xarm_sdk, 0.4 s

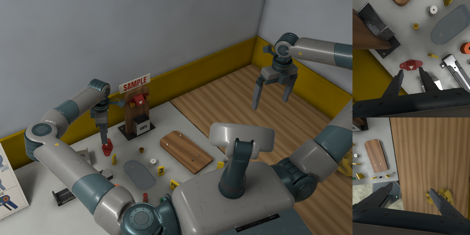R 448 -403 310, 0 0 -100, 0 -100 0, 128. L 699 211 75, 0 0 -100, -97 25 0, 54. Base. Camera -397 372 1239, 66 -30 -69, -37 -93 5
right.set_servo_cartesian([447.7, -403.5, 310.4, -179.9, 0.1, 0.0])
right.set_gripper_position(850)
left.set_servo_cartesian([699.5, 211.3, 75.1, -180.0, 0.0, -104.4])
left.set_gripper_position(356)
base.move(0.0, 0.0, 0.0)

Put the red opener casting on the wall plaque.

right.set_servo_cartesian([447.8, -403.5, 310.4, -179.9, 0.2, 0.0])
left.set_servo_cartesian([698.3, 210.7, 45.4, -180.0, 0.0, -104.4])
base.move(0.0, -0.2, 0.0)
